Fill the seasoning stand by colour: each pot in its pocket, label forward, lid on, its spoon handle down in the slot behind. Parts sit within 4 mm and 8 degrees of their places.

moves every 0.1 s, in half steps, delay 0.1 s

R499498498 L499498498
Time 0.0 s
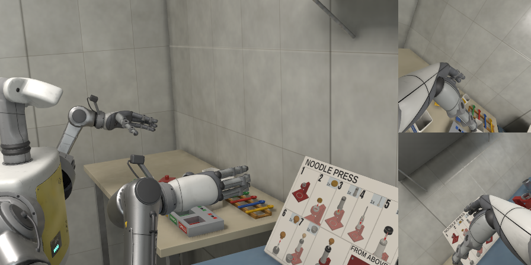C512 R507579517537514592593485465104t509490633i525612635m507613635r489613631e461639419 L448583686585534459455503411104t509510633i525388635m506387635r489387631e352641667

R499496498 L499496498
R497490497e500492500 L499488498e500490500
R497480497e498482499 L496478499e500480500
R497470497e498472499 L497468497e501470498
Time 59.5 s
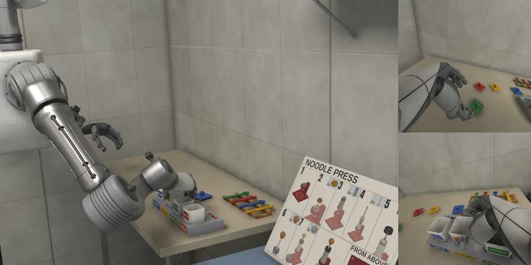C512 R474633646470568567591500541048t513516634i525581635m507581636r489581631e447593516 L408611739553570452433500426063t512489634i524409636m507410635r489409631e279554742

R499508498t500517497
R499508498t500517498m500494499
R499508498t500517498
R499508498t499516498
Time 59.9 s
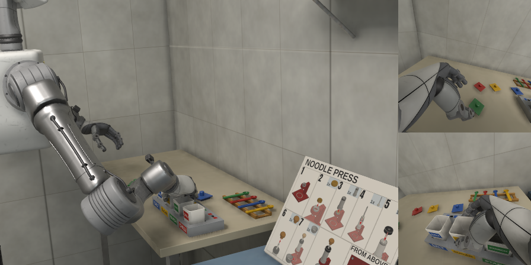C512 R474635646470568567591500542048t513517634i525581635m506581635r489581631e446594516 L408611739553570452433500426063t512489634i524409636m507410635r489409631e279554742

Rt499516498r500499500
Rt499515498i500493499
Rt499514498
Rt499514498m500495499
Rt499510499i500495500m500496499
Rt500504500i500498500m500499500
R498500499t500499500i500501500m500501500r500501500
R498498499
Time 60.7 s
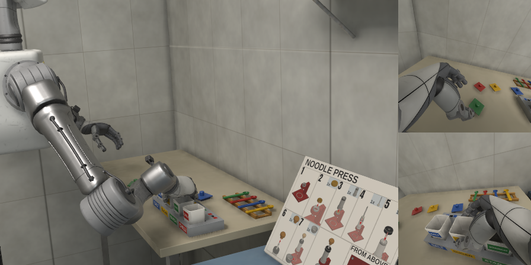C512 R474635646470568567591500542050t513515634i525582636m507582636r489581631e446594516 L408611739553570452433500426063t512489634i524409636m507410635r489409631e279554742

R499494498i500501500m500501500r500502500
R499482498t500499500i500501500m500501500
R499466498t500497500i500503500m500503500r500503500
R499454498t499494500i500507500m500508500r500507500
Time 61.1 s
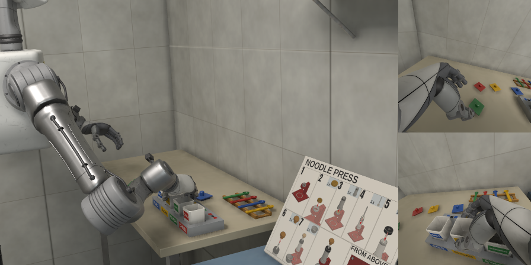C512 R474632646470568567591500541054t513514634i525584636m507584636r489583631e447592516 L408611739553570452433500426063t512489634i524409636m507410635r489409631e279554742

R501444496t499495500i500507500r500508500
R506430487t500498500e536452484
R508422479t500501500e538438476
R506434479
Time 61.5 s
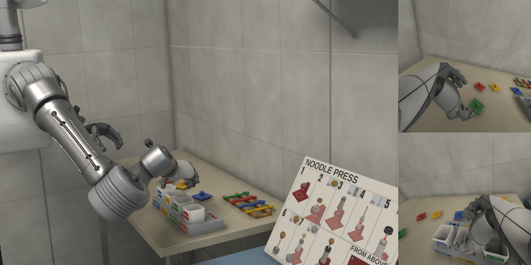C512 R475618644470568567591500541065t512510634i525591636m507591636r489591631e454583512 L408611739553570452433500426063t512489634i524409636m507410635r489409631e279554742

R505454485
R503476490
hold
hold
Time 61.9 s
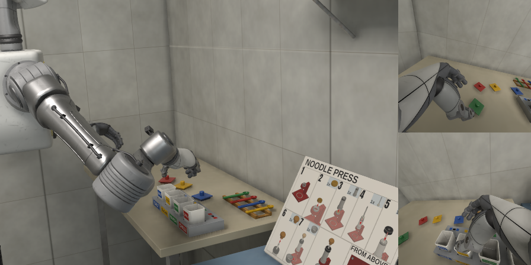C512 R476612642470568567591500541064t512511634i525591636m507591636r489591631e456578510 L408611739553570452433500426063t512489634i524409636m507410635r489409631e279554742

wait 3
Rt500498500i499503500m500495498r500499500
Rt499492501i496510501m499479488r499484495
Rt498485500i494517500m499460466r499460476
Rt497483499i493516499m500464457r500457456
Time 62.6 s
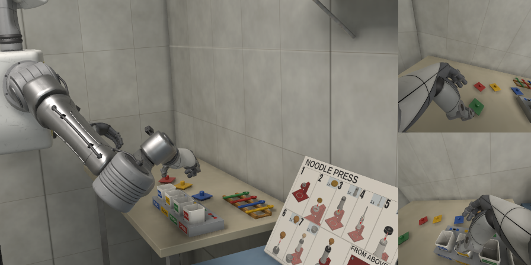C512 R476612642470568567591500541065t511505635i523598636m506575628r488580628e456578510 L408611739553570452433500426063t512489634i524409636m507410635r489409631e279554742

Rt498487498i495511498m501481460r500472449
Rm501495478r501491466
Rr501499485
Rm500500497r501500496
